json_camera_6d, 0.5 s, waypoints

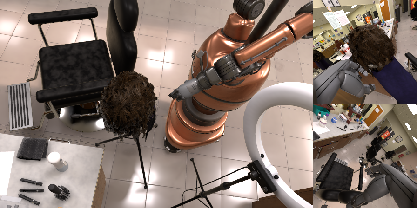R -41 -494 947, -13 44 89, -97 -25 -1, 81, tips 13 -10 103, 18 89 104, 3 90 105, -11 90 102. L 69 -43 923, -42 16 89, 73 -53 44, 15, tips 12 -20 104, 13 -59 105, 5 -37 62, -8 -34 56. Camera 2078, 13 -44 -89
{"right": {"position": [-0.041, -0.494, 0.947], "rotation": [-0.220, 0.862, -0.457, -0.967, -0.254, -0.012], "gripper": 0.081, "thumb": [0.013, -0.010, 0.103], "index": [0.018, 0.089, 0.104], "middle": [0.003, 0.090, 0.105], "ring": [-0.011, 0.090, 0.102]}, "left": {"position": [0.069, -0.043, 0.923], "rotation": [-0.543, -0.834, -0.102, 0.727, -0.527, 0.439], "gripper": 0.015, "thumb": [0.012, -0.020, 0.104], "index": [0.013, -0.059, 0.105], "middle": [0.005, -0.037, 0.062], "ring": [-0.008, -0.034, 0.056]}}

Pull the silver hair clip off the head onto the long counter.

{"right": {"position": [-0.045, -0.482, 0.971], "rotation": [-0.220, 0.862, -0.457, -0.967, -0.253, -0.012], "gripper": 0.081, "thumb": [0.013, -0.010, 0.103], "index": [0.018, 0.089, 0.104], "middle": [0.003, 0.090, 0.105], "ring": [-0.011, 0.090, 0.102]}, "left": {"position": [0.065, -0.031, 0.947], "rotation": [-0.543, -0.834, -0.102, 0.728, -0.528, 0.439], "gripper": 0.015, "thumb": [0.012, -0.020, 0.104], "index": [0.013, -0.059, 0.105], "middle": [0.005, -0.037, 0.063], "ring": [-0.009, -0.034, 0.055]}}
